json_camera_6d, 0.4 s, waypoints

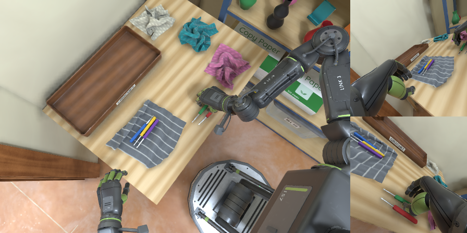R 119 -39 934, -5 21 98, -76 -65 10, 22, tips 15 28 124, 21 65 125, 4 66 125, -13 66 122, -27 68 109. L -167 212 794, 14 -19 97, 29 95 14, 24, tips 15 -27 124, 21 -66 126, 4 -67 125, -13 -67 122, -28 -69 109. Base. Camera 933, 1 -25 -97
{"right": {"position": [0.119, -0.039, 0.934], "rotation": [-0.653, 0.732, -0.197, -0.756, -0.647, 0.100], "gripper": 0.022, "thumb": [0.015, 0.028, 0.124], "index": [0.021, 0.065, 0.125], "middle": [0.004, 0.066, 0.125], "ring": [-0.013, 0.066, 0.122], "little": [-0.027, 0.068, 0.109]}, "left": {"position": [-0.167, 0.212, 0.794], "rotation": [0.946, -0.266, -0.187, 0.293, 0.946, 0.140], "gripper": 0.024, "thumb": [0.015, -0.027, 0.124], "index": [0.021, -0.066, 0.126], "middle": [0.004, -0.067, 0.125], "ring": [-0.013, -0.067, 0.122], "little": [-0.028, -0.069, 0.109]}, "base": [0.000, 0.000, 0.000]}

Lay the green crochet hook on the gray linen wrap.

{"right": {"position": [0.118, -0.034, 0.958], "rotation": [-0.653, 0.731, -0.196, -0.755, -0.648, 0.099], "gripper": 0.022, "thumb": [0.015, 0.029, 0.124], "index": [0.021, 0.065, 0.125], "middle": [0.004, 0.066, 0.125], "ring": [-0.013, 0.066, 0.122], "little": [-0.027, 0.068, 0.109]}, "left": {"position": [-0.167, 0.212, 0.794], "rotation": [0.946, -0.265, -0.187, 0.293, 0.946, 0.141], "gripper": 0.023, "thumb": [0.015, -0.027, 0.124], "index": [0.021, -0.066, 0.126], "middle": [0.004, -0.067, 0.125], "ring": [-0.013, -0.067, 0.122], "little": [-0.028, -0.069, 0.109]}, "base": [0.000, 0.000, 0.000]}
